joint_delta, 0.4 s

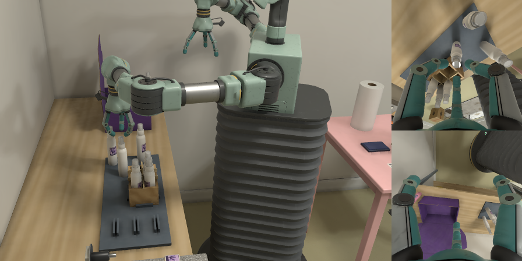R joints 115 70 -85 125 -119 138 96, 342 -343 368, 0 0 -100, 0 100 0, 142, tips 0 -82 147, 71 41 147, -71 41 147. L joints 92 36 -93 92 -122 107 -56, 538 194 207, 0 0 -100, 20 -98 0, 37, tips 0 26 146, 23 -13 147, -23 -13 147. Torso joints 419. Base. Camera 32 1379 905, 16 -86 -48, -98 -20 3

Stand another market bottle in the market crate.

R500500500500500500500500 L495501500504497494506499t500499500i500500500m500500500 B500500500
